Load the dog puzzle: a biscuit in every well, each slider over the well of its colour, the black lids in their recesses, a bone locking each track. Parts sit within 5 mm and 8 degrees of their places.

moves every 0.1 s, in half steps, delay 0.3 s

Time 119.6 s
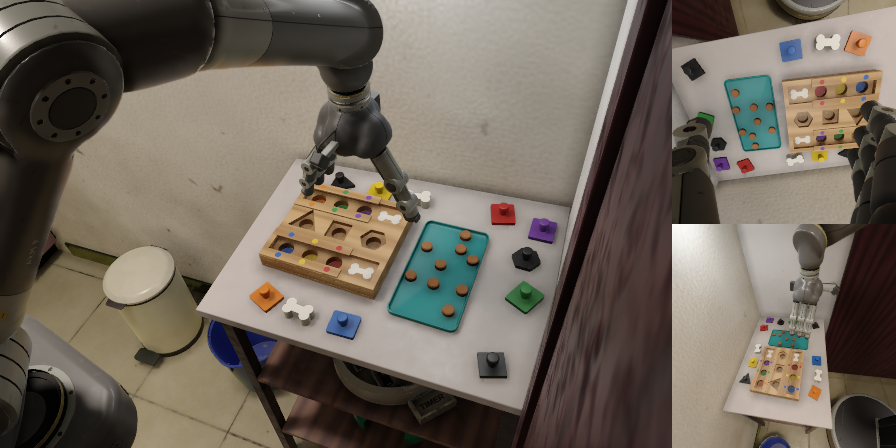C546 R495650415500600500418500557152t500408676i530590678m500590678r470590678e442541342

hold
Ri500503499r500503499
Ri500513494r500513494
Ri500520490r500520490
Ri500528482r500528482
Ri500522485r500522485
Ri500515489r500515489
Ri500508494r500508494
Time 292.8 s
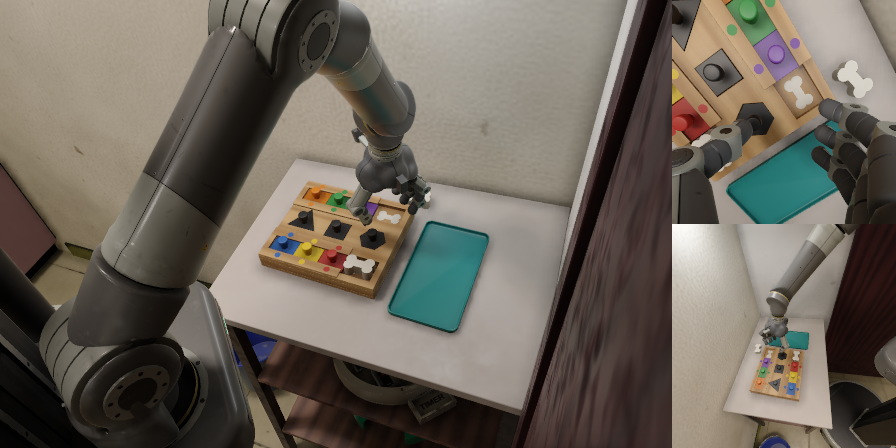C546 R507696454497598518591495541069t500453676i530545678m500545678r470545678e482557380

R529502546506534499500
R529504546506534499500
R528512546506534499500
R529522546506534499500
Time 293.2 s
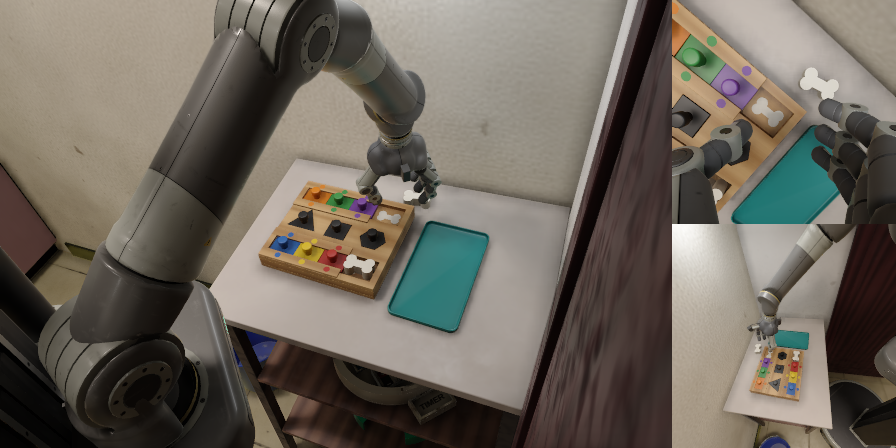C546 R515696466502597523599495511069t500453676i530545678m500545678r470545678e480561386

R525542541506530499500
R521558534505524497500
R513552520504516498500
R506536506
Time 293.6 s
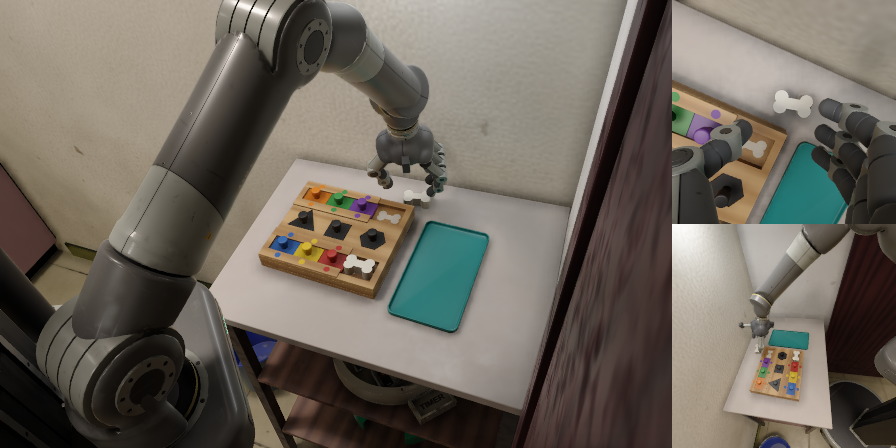C546 R521702476508596525599495486069t500453676i530545678m500545678r470545678e478569395

R502518499
hold
hold
hold
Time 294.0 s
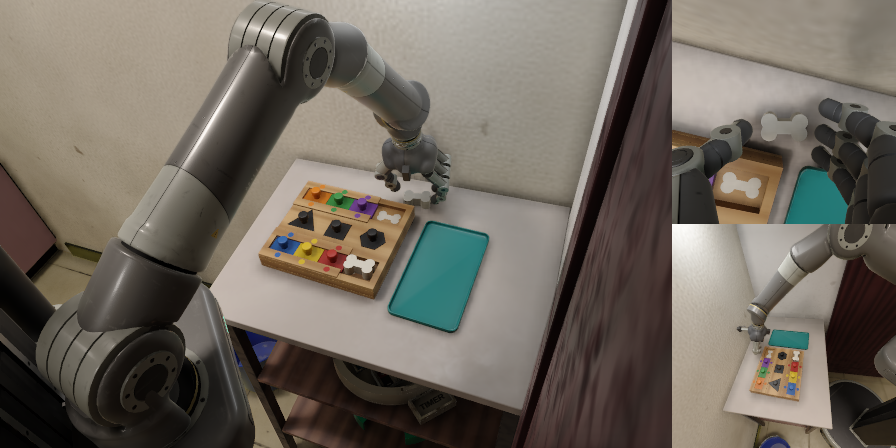C546 R523710479510596526598495478069t500453676i530545678m500545678r470545678e478576399

R499514498
R499528498
R500528500
R500516500
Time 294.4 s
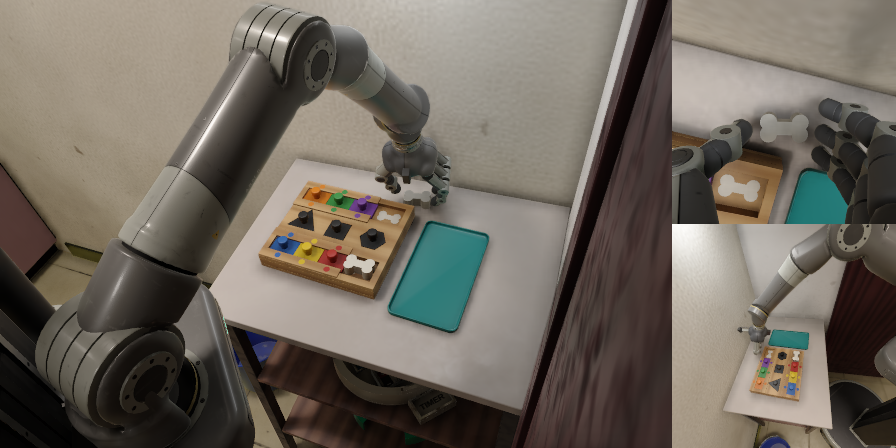C546 R523712479511596526598495479069t500453676i530545678m500545678r470545678e479577399

R500508500
hold
R500500500
hold
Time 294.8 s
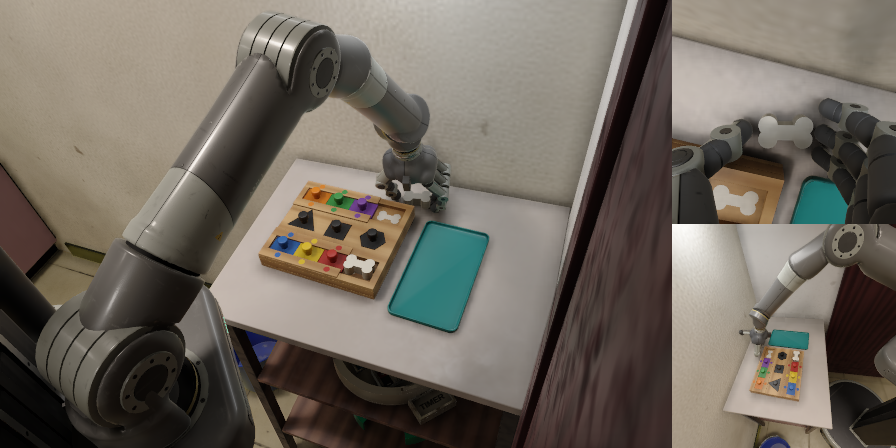C546 R523716479511596526598495479069t500453676i530545678m500545678r470545678e479580401

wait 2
Rt500508500i500491500m500492500r500492500
R500502500t500512500i500488500m500488500r500488500
Rt500504500i500498500m500498500r500498500
Rt500504499i500498499m500498499r500498499
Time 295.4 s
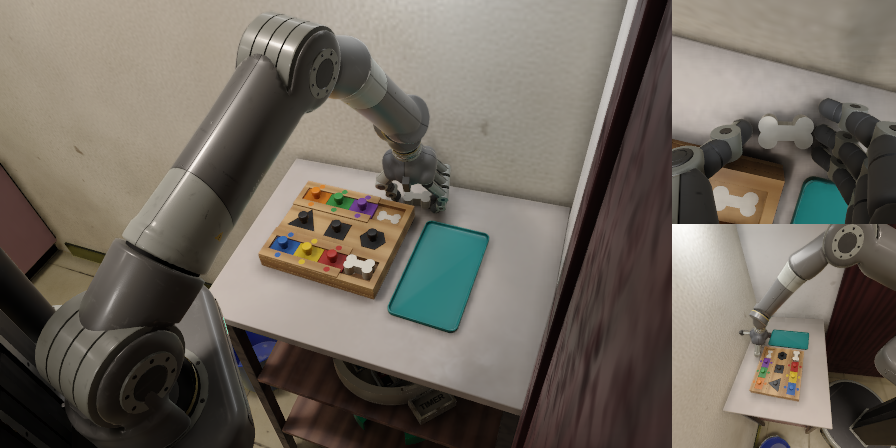C546 R523716479511596526598495479067t500454676i530544678m500544678r470544678e479580401

R499500498t500505499i500499499m500497499r500499499
R501496497t500507498i500496499r500496499
R505486497r500497500
R512478493t500507499i500497500m500494500r500496500
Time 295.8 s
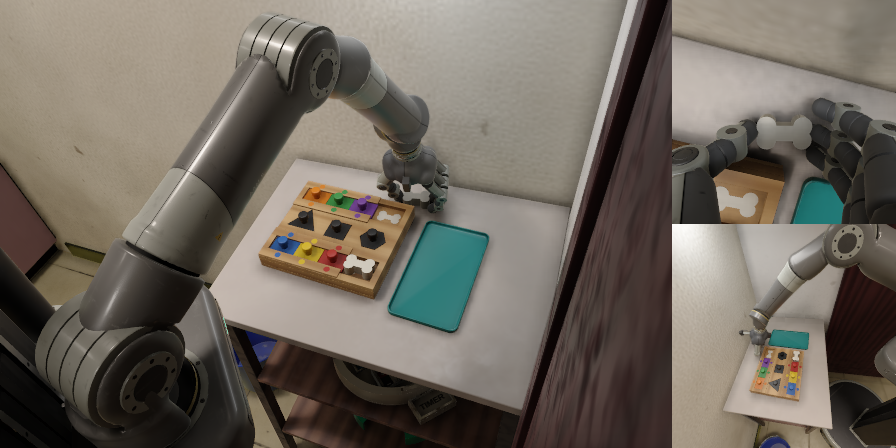C546 R523716479511596526598495479056t500460676i530538678m500539678r470538678e479580401

R530474479m500493499
R543476470501500502500i500498500m500492499
R537490475i500498500m500491499r500498500
R521508484t500506499m500490499
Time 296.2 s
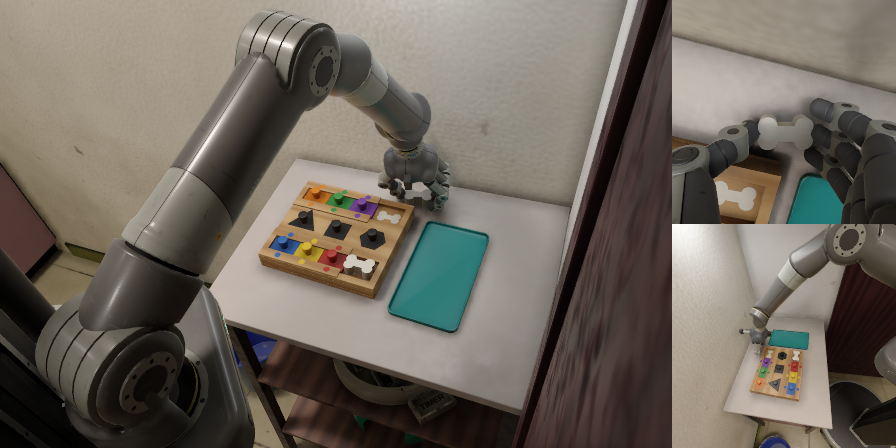C546 R525713478511596526598495479054t500462675i530535677m500540678r470535677e481577398

R508510493i500498500
Rr500499500
hold
hold
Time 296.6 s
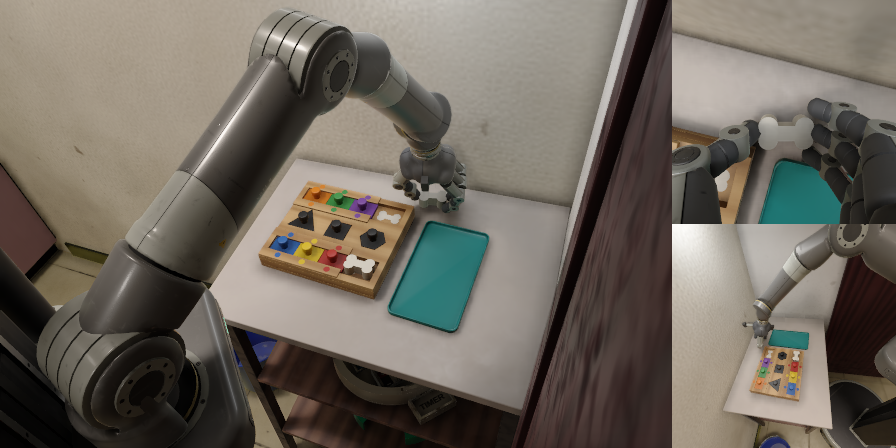C546 R531712473510596526598496479054t500463675i530533677m500540679r470533677e485577395

R500502500500502500500
R502508499
R502512499
R502514499
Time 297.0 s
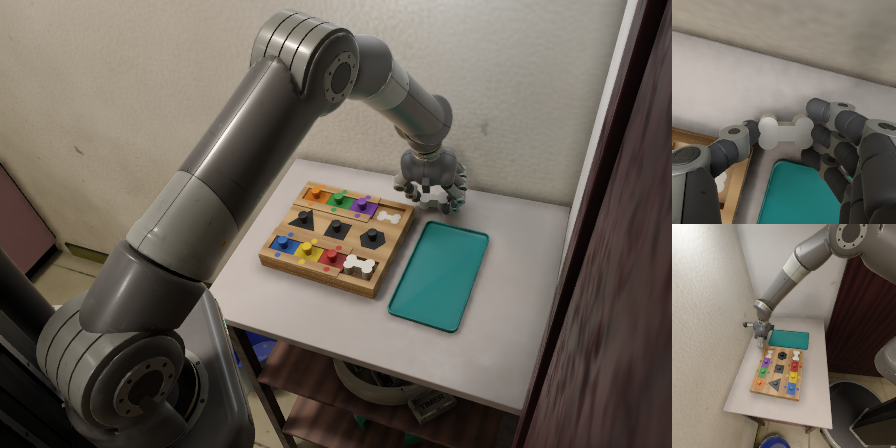C546 R531712473510596526598496479054t500463675i530532677m500540679r470532677e485577395

R500512500
R500512500
hold
R499502498
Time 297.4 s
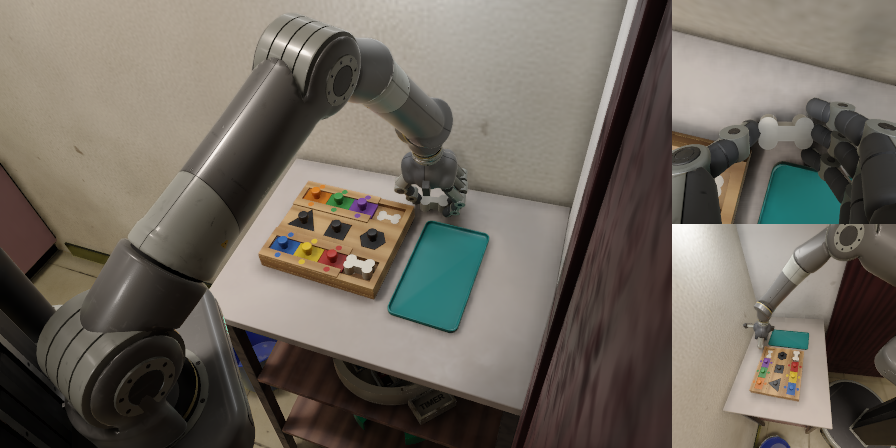C546 R532715473510596526597496478054t500463675i530532677m500540679r470532677e485580396

hold
hold
R500502500t500505500m500492499
Rt500502500m500497500
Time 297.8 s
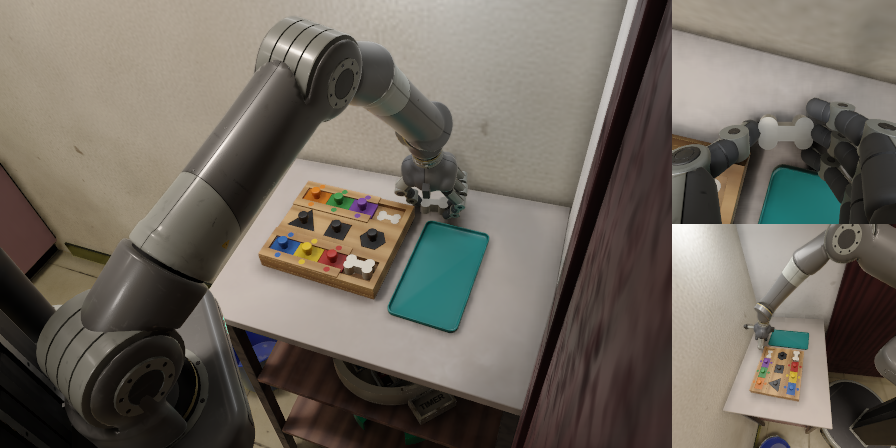C546 R532716473510596526597496478054t500463675i530532677m500540679r470532677e485580396

Rt500499500i500501500m500501500r500501500
R500498500t500498500i500503500m500502500r500503500
R500488500t500497500i500504500m500504500r500504500
R500478500t500496500i500505500m500504500r500505500
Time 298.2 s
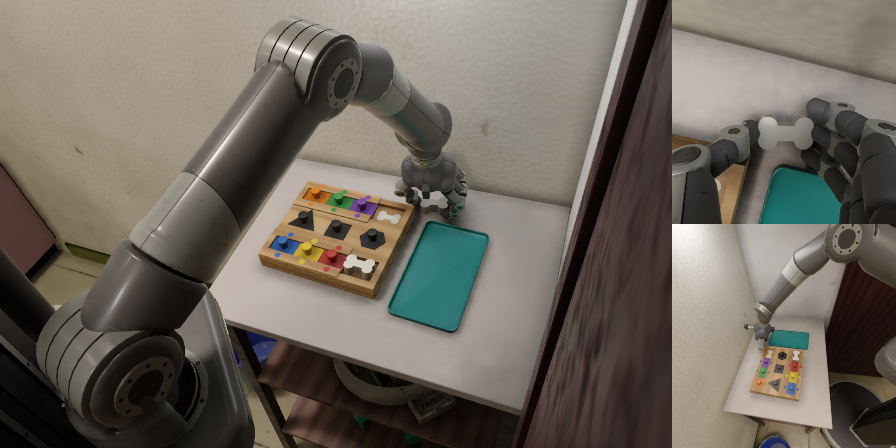C546 R532716473510596526597496478055t500462676i530532677m500540679r470532677e485580396

R500472500t500492500i500511501m500507500r500510501
R500472500m500503500
R500482500m500501499
Rr500503500
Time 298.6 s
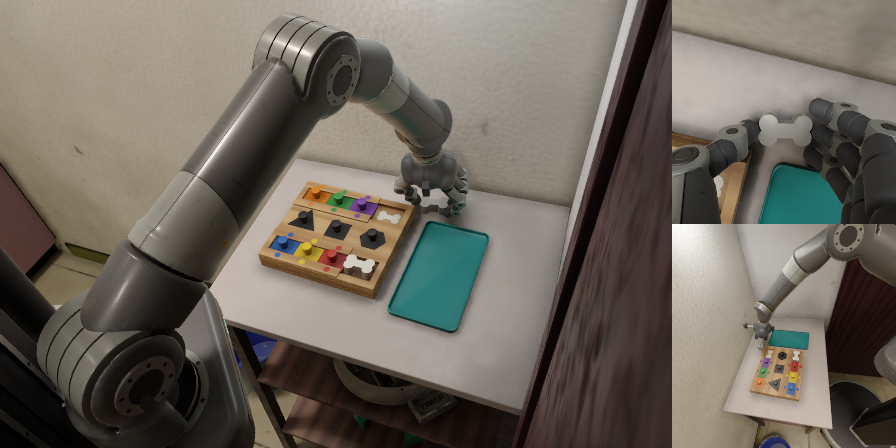C546 R532712473510596526597496478063t500458676i530537678m500545679r470538678e485577395

Rr500502500
hold
R502498499t500504500i500495500m500496500r500495500
R502490499498496501500t500512500i500488500m500488500r500488500
R500482500498490501500i500488500r500488500
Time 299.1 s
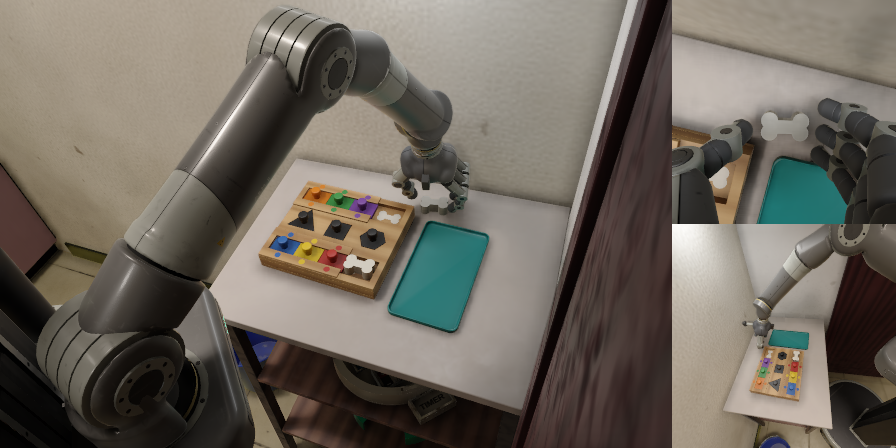C546 R532710473510596526597496478069t500453676i530544678m500545678r470545678e484576395

R501480502497480499500t500512500i500487500m500488500r500488500e515496482
R503484501496472500500t500506500i500494500m500490500r500494500e523502480
R504488500496468500500t500505500i500495500m500495500r500494500e524508485
R503492501496464500500t500505500m500496500e520510487
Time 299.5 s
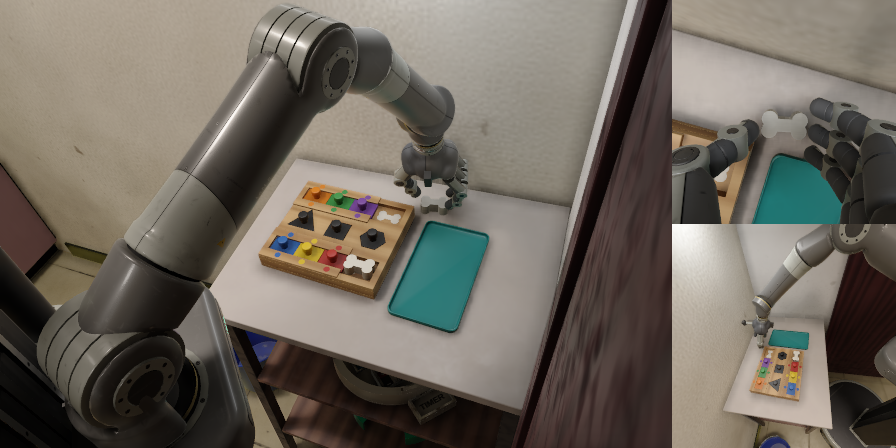C546 R532706473507596525599495489045t500465676i530531679m500533678r470532678e486575392

R502494499496464500500t500503499i500497499m500500499r500498499
R500496500496466500500t500503500i500499500m500498500r500499500
R503496501496466500500i500498499m500499500r500498499
R503496501497464499500i500500499r500500501
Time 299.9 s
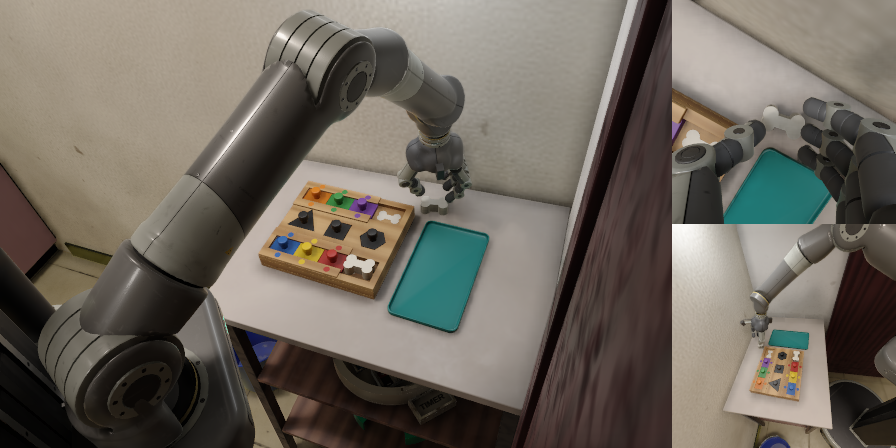C546 R532704473502597523599495513036t500469676i530528678m500528678r470528678e490577390

R500498500496464497500t500502500i500499500r500499500
R502500499495466498500t500501500i500501500r500501500
R502500504495466498500
R501500502496464497500t500499500
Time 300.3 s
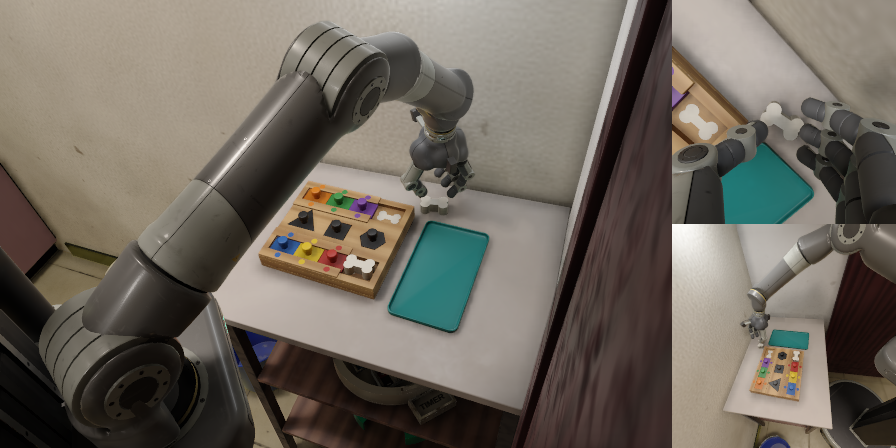C546 R532704473497598520591495540034t500471676i530527677m500528678r470527678e493580389

R500500500496464497500
R501500502496466497500
R501502502496466497500
R500502500498466496500
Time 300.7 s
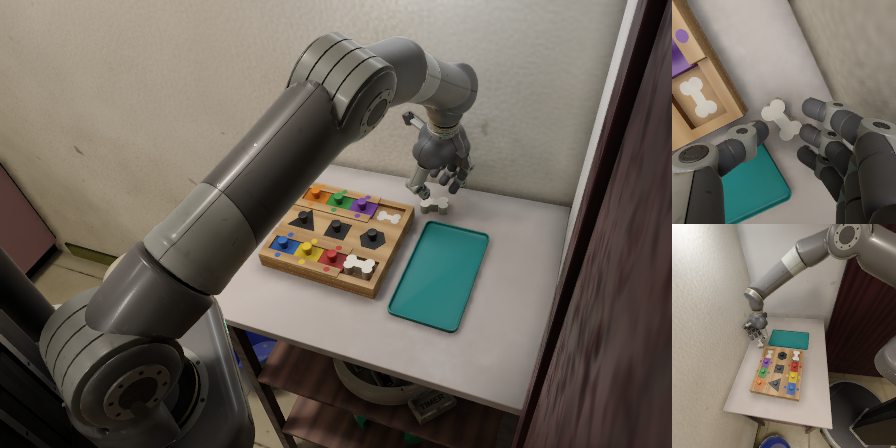C546 R533704473493599515575495566034t500471676i530527678m500528678r470528678e495584389

R500502500498464496500
R500504500497464495500
R501508502497466495500
R501508502498466496500
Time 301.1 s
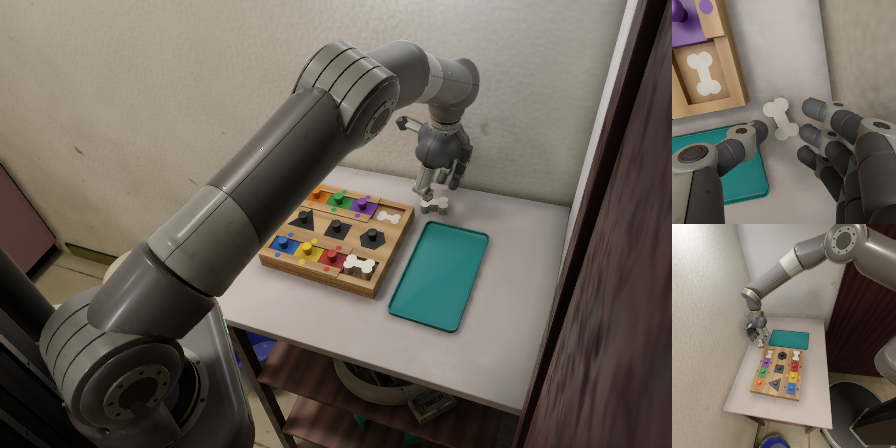C546 R533704473492599511556495582034t500470676i530527678m500528678r470528678e496588390

R500510500498466496500
R500514500500470496500
R498520501501478497500
R500520500499486498500
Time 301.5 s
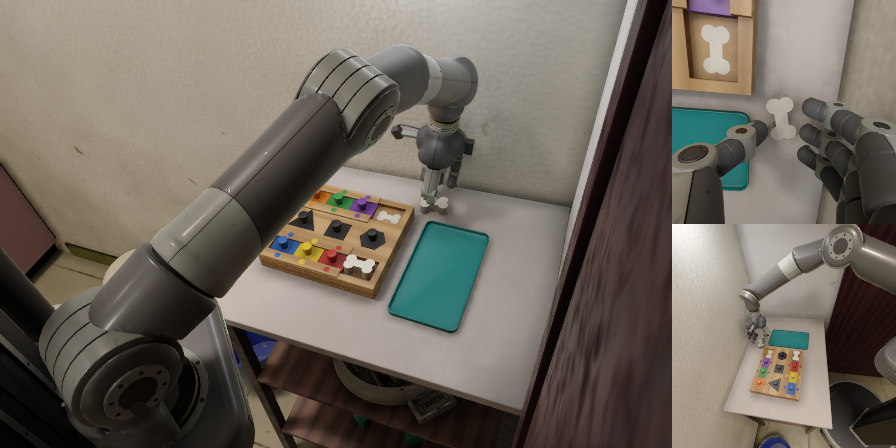C546 R533706473493599508532495595034t500470676i530527678m500528678r470528678e496591392

R502512499
hold
hold
hold
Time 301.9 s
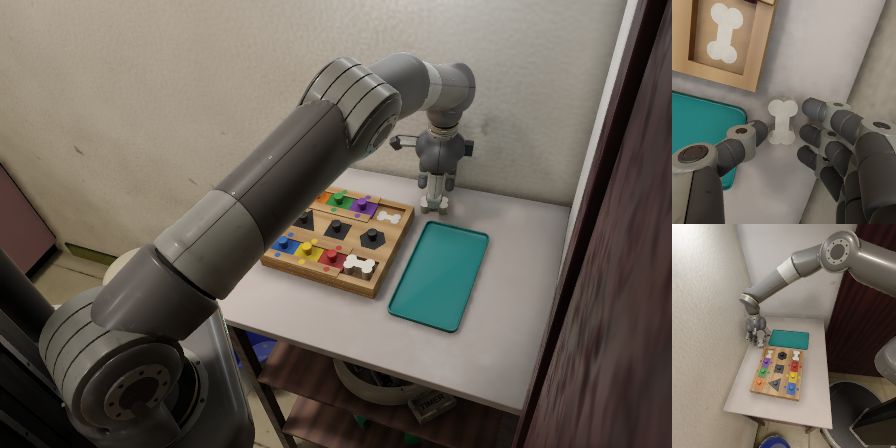C546 R533710473494600506520495598034t500470676i530527678m500528678r470528678e496594393

R500500500
R500506500
R499518503500502500500
R499524503500504500500
R498522501
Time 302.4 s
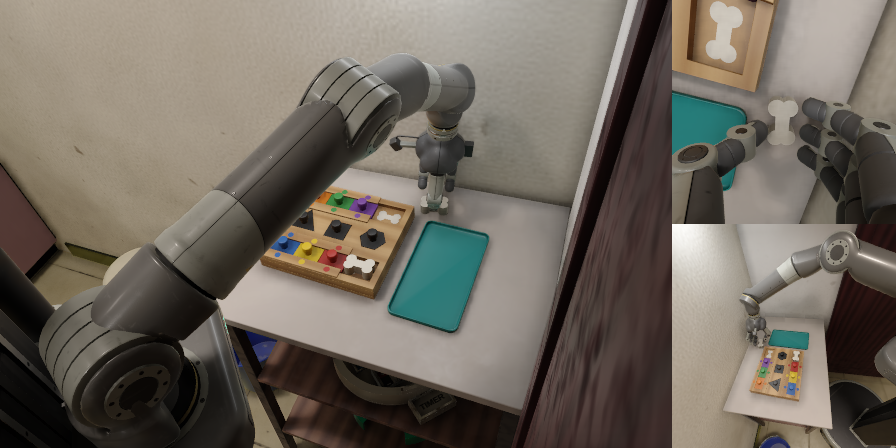C546 R533711473494600507520495598034t500470676i530527678m500528678r470528678e496594393

R500514500
hold
hold
hold
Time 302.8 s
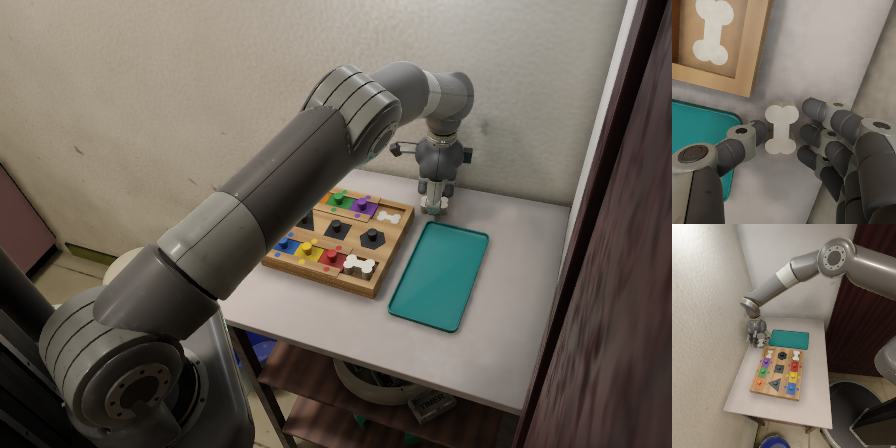C546 R533715474494600506522495597034t500470676i530527678m500528678r470528678e496597394

hold
R499500498t500504500i500497500m500497500r500496500
R499502498t500512500i500489500m500489500r500489500
Rr500489500
Rt500511500i500489500m500489500r500490500
Rt500501499i500501500m500502500r500500499
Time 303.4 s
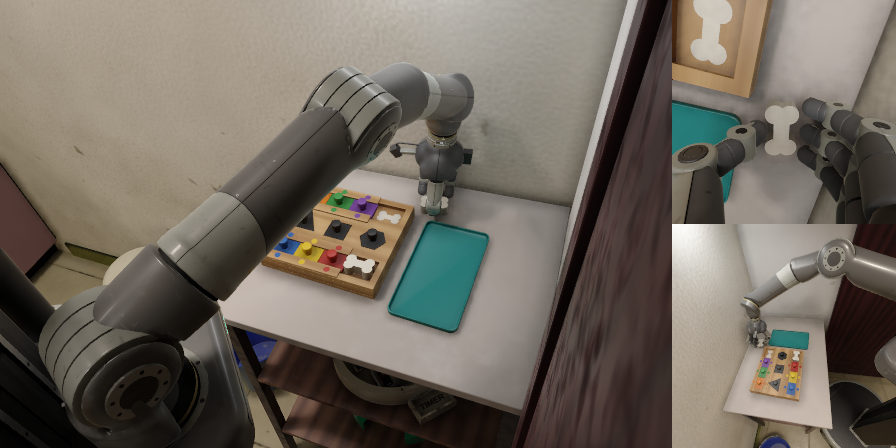C546 R533715474494600507522495597028t500473676i530525678m500525678r470524678e496597394

R500498500t500504497i500499498m500503499r500499498
R500486500t500506496i500498498m500503499r500498498
R497468499
R485446494500504500500t500507498i500495499m500498500r500495499
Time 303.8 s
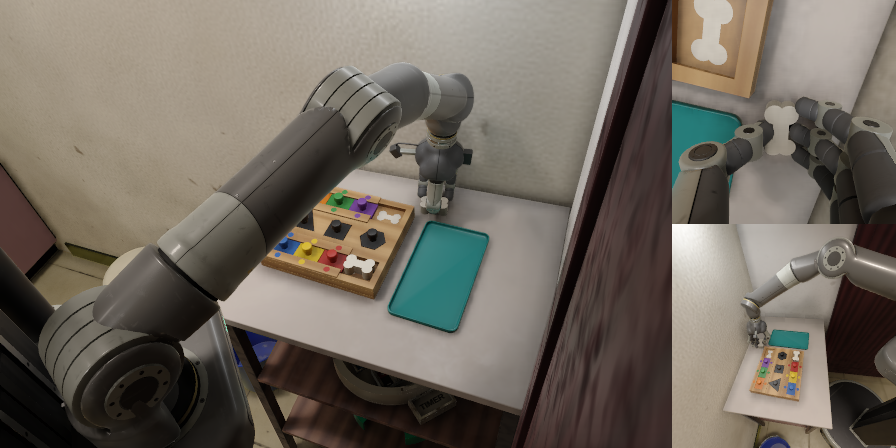C546 R533715474494600507522495597018t500477677i530521679m500518678r470521679e496597394

R468432488500508500500r500494499
R439444476500514500500m500498500
R416468466498520501500i500494498e475418475
R407490464498522501500
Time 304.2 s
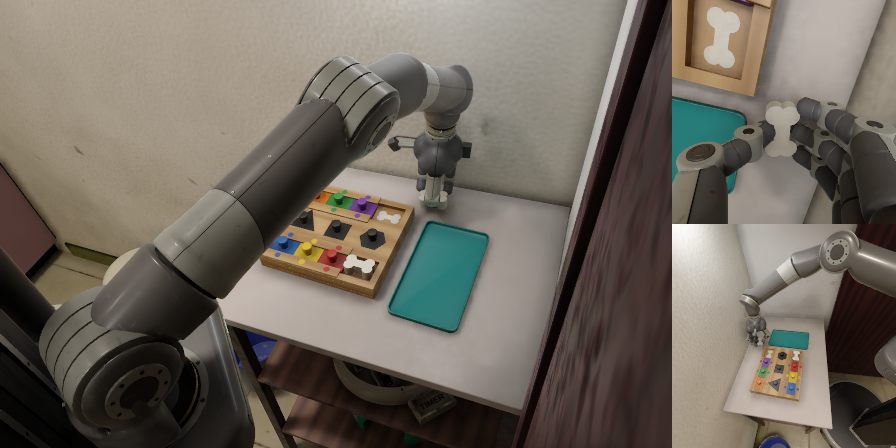C546 R529705473495600507525494597017t500479675i530522678m500519677r470522678e494586391

R417504468498520501500
R443514479499512503500
R471516488499506503500
R490510494
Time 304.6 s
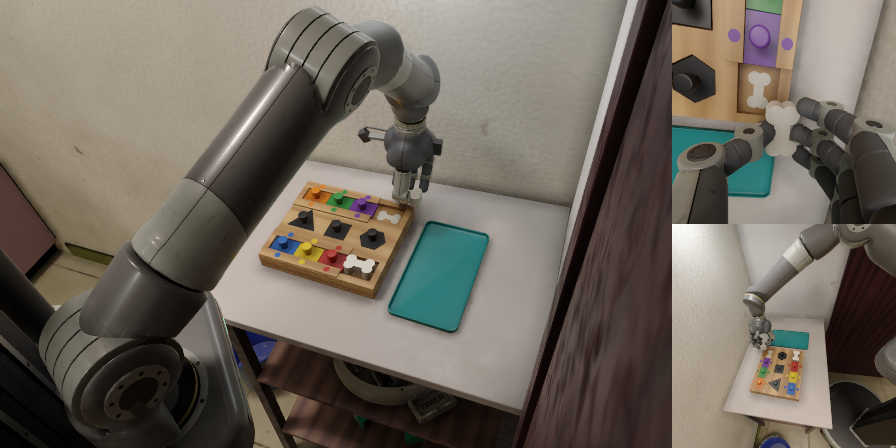C546 R512701466496600508538495592016t500478675i530521678m500518677r470521678e488570387

hold
hold
R500500500
hold
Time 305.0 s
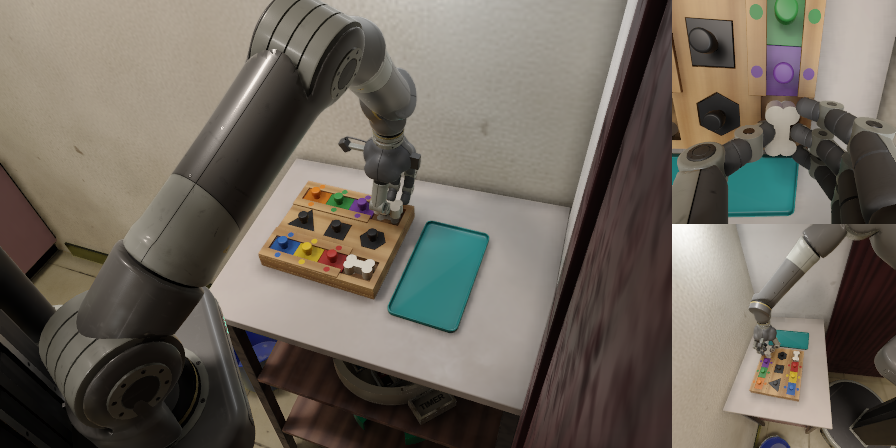C546 R507703464495600507543495590016t500478675i530521678m500518677r470521678e487570387

R500504500
R497506499499500498500
R497510499
R500514500
